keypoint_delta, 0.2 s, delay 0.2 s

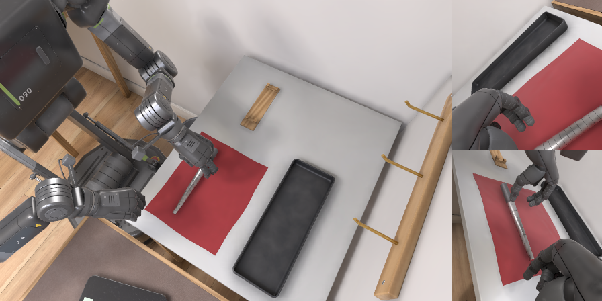R -279 843 262, 2 100 1, 97 -2 23, 22, tips 15 21 124, 15 73 125, 6 43 74, -10 40 66, -21 39 60. L -102 850 379, 6 100 3, -85 3 53, 40, tips 15 -19 125, 24 -74 125, 6 -74 126, -10 -40 66, -21 -40 60. Base. Camera 908, -3 89 45, 100 3 0

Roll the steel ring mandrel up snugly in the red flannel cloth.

R500500500505500501496500499t500500500i500500500m500501500r500500500l500500500 L503494505495501502503501497t500501500i500499500m500500500r500500500l500500500 B500500500
